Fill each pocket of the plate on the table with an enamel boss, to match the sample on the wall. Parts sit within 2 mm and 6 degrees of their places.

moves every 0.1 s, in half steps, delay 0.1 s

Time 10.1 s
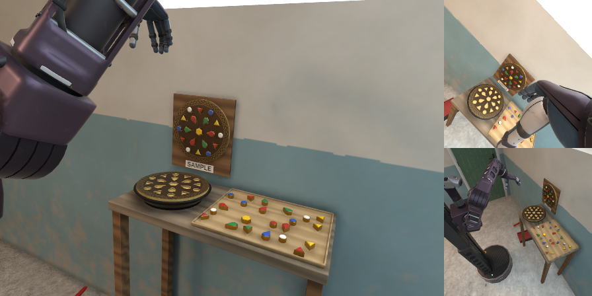C514 R452479414500600501533499594081t513490603i518589604m503590605r489590602l476588586e481449337

B505494498
B517496499
B531493500
B542491500
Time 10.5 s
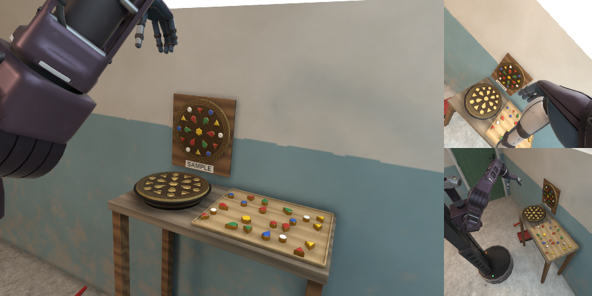C514 R457480419500600500534500594081t513490603i518589604m503590605r489590602l476588586e485450340

B551489501
B557487501
B561486502
B563485503
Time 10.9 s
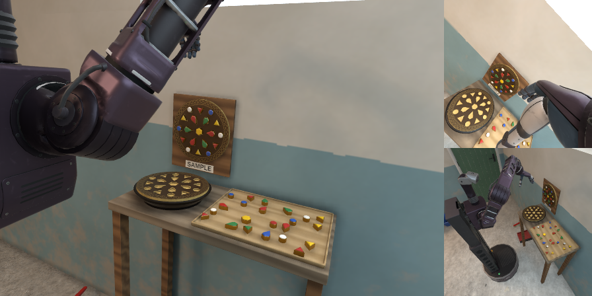C514 R468480444501600499533500594081t513490603i518589604m503590605r489590602l476588586e499449361

B557486500
B549488499
B541491499
B528494499
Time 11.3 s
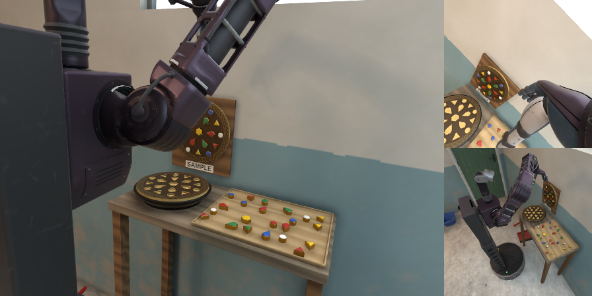C514 R485480461500600500534500594081t513490603i518589604m503590605r489590602l476588586e511448381

B516497500
hold
hold
hold
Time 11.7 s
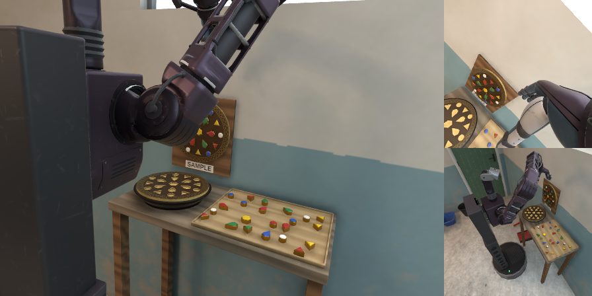C514 R487480463500600500534500594081t513490603i518589604m503590605r489590602l476588586e514448384

hold
hold
hold
hold
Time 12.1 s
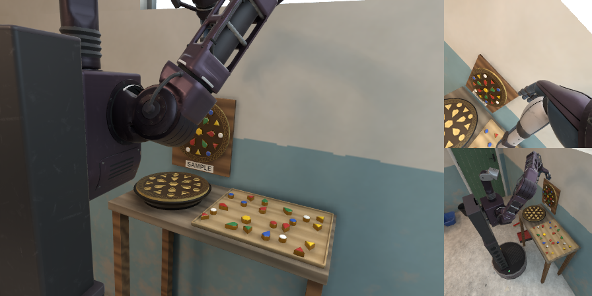C514 R486480464500600500534500594081t513490603i518589604m503590605r489590602l476588586e513449384

hold
hold
hold
hold
Rr500499500
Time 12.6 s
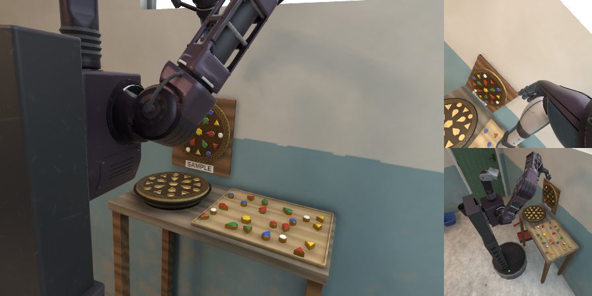C514 R486480464500600500534500594081t513490603i518589604m503590605r489590602l476588586e513449384

Ri501500500m501500500r500483501l501493503
Ri502500500r501456489l503469505
Rm502500500r502447464l506449489
Rr502464455l505454464
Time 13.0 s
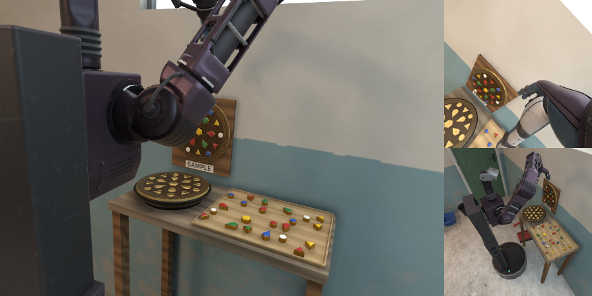C514 R486480464500600500534500594081t513490603i519589604m504590605r490547591l477556590e513449384

Rr501487466l505477460
Rl501497475
Rr500500496l500500494
R498504499t500505501i500493501m500494500r500500498l500500498
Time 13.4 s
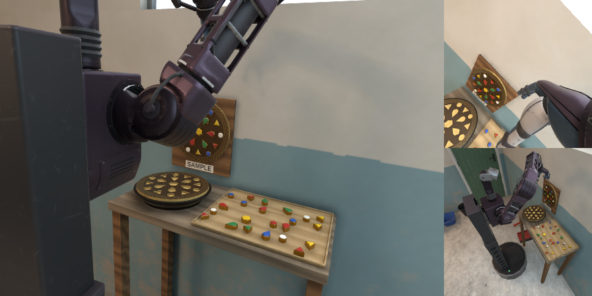C514 R486480464500600500534500594081t513489603i520589604m505590605r491534557l482533552e513449384

R498520499t500512501i500485501m500488500
R501542498500498500500t500512501m500488500
R507568494500494500500t500512500i500489500m500488500
R513586488500488500500t500512500i500489500m500488500
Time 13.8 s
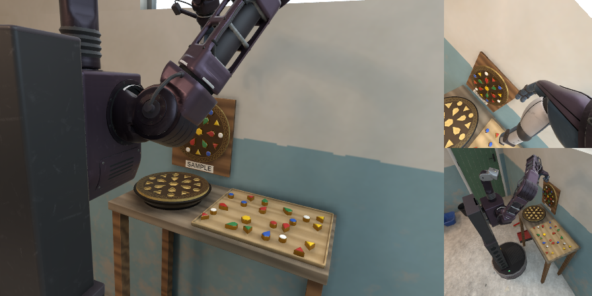C514 R487488463500600500532500595060t513502605i520574605m505576605r491534556l482533550e517451384

R522606481500480500500t500512500i500494500m500488500e574562497
R532618474500474500500t500506500i500495500m500495500e592586495
R538622468500468500500t500504500i500497500m500496500
R544622464500464500500t500502500
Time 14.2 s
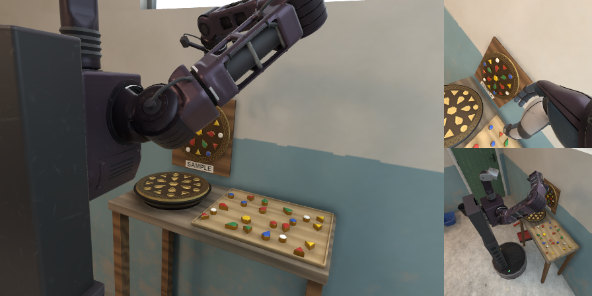C514 R494512458500600500515500599041t513512605i520566605m505567605r491534556l482533550e534466382

R544618459500462500500t501515498i500492499m500492498r500500498l500500498
R547618456500460500500t500505499i500497499m500497499r500500499l500500499e566618446
R552616456498456499500t500499500i500501500m500501500r500500501e556624438
R553612456498456499500m500503501r500500501l500500501e539618434
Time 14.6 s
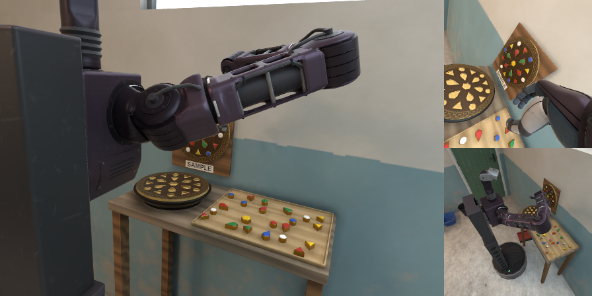C514 R503534450500600500490500599028t513521604i520561605m505561604r492534554l482533549e544483375

R554614455500456500500e524612428
R554614455500456500500
R554616455500456500500
R553612458501458498500
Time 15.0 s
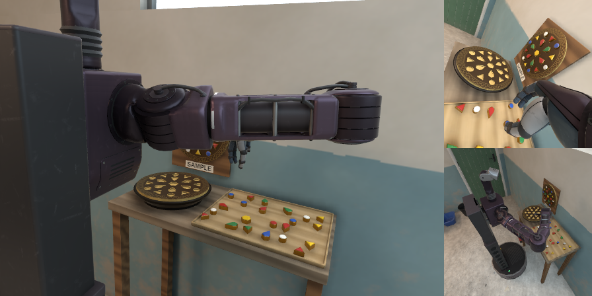C514 R516561440499600500455500590036t513515604i520564605m505564605r492534556l482533550e550508358

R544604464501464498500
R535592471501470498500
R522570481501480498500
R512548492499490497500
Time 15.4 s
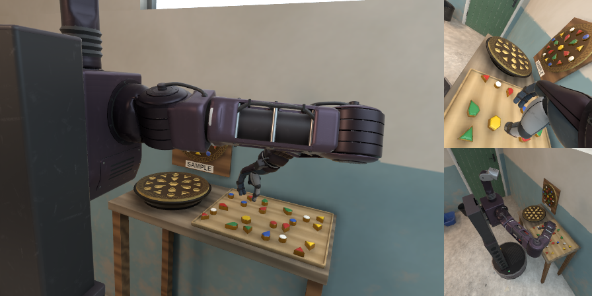C514 R523578434499600500438499579036t513515604i520564605m505564605r492534556l482533550e550512355

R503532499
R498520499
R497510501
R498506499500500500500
